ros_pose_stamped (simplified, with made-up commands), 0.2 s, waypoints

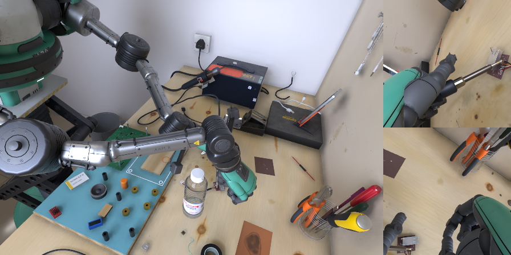R 689 -149 65, -22 19 -96, 96 -14 -25, 0, tips 17 40 106, 20 51 108, 7 44 69, -10 41 61, -22 40 55. L 658 -6 34, 17 50 -85, -98 6 -17, 0, tips 66 -95 79, 22 -46 76, 5 -43 70, -12 -40 63, -29 -44 58. Base. Camera 618 -517 558, -9 76 -64, 98 18 7
right_pose: {position: {x: 0.6890, y: -0.1486, z: 0.0645}, orientation: {x: -0.756, y: -0.638, z: 0.024, w: 0.148}}
right_gripper: {position: 0.0000}
right_thumb: {thumb_x: 0.0173, thumb_y: 0.0397, thumb_z: 0.1060}
right_index: {index_x: 0.0199, index_y: 0.0509, index_z: 0.1077}
right_middle: {middle_x: 0.0066, middle_y: 0.0441, middle_z: 0.0685}
right_ring: {ring_x: -0.0103, ring_y: 0.0410, ring_z: 0.0611}
right_little: {little_x: -0.0217, little_y: 0.0403, little_z: 0.0553}
left_pose: {position: {x: 0.6579, y: -0.0064, z: 0.0338}, orientation: {x: -0.676, y: 0.684, z: 0.122, w: 0.248}}
left_gripper: {position: 0.0000}
left_thumb: {thumb_x: 0.0659, thumb_y: -0.0953, thumb_z: 0.0787}
left_index: {index_x: 0.0220, index_y: -0.0463, index_z: 0.0756}
left_middle: {middle_x: 0.0050, middle_y: -0.0428, middle_z: 0.0699}
left_ring: {ring_x: -0.0118, ring_y: -0.0400, ring_z: 0.0629}
left_little: {little_x: -0.0289, little_y: -0.0440, little_z: 0.0578}
base: {forward: 0.0000, left: 0.0000, turn_left: 0.000}

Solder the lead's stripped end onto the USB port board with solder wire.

right_pose: {position: {x: 0.6889, y: -0.1481, z: 0.0639}, orientation: {x: -0.751, y: -0.642, z: 0.023, w: 0.149}}
right_thumb: {thumb_x: 0.0177, thumb_y: 0.0419, thumb_z: 0.1051}
right_index: {index_x: 0.0198, index_y: 0.0488, index_z: 0.1065}
right_middle: {middle_x: 0.0065, middle_y: 0.0433, middle_z: 0.0685}
right_ring: {ring_x: -0.0105, ring_y: 0.0413, ring_z: 0.0609}
right_little: {little_x: -0.0213, little_y: 0.0403, little_z: 0.0553}
left_pose: {position: {x: 0.6586, y: -0.0062, z: 0.0328}, orientation: {x: -0.676, y: 0.683, z: 0.123, w: 0.247}}
left_thumb: {thumb_x: 0.0644, thumb_y: -0.0952, thumb_z: 0.0801}
left_index: {index_x: 0.0228, index_y: -0.0468, index_z: 0.0715}
left_middle: {middle_x: 0.0046, middle_y: -0.0447, middle_z: 0.0660}
left_ring: {ring_x: -0.0119, ring_y: -0.0416, ring_z: 0.0593}
left_little: {little_x: -0.0290, little_y: -0.0444, little_z: 0.0565}
base: {forward: -0.0001, left: 0.0000, turn_left: 0.000}
